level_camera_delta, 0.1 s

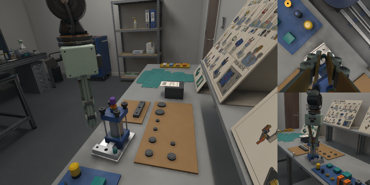R -175 289 442, -1 100 -1, -40 0 92, 15. Camera 1248, -2 42 91, 100 5 0

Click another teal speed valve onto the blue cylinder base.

R500551500500500499493
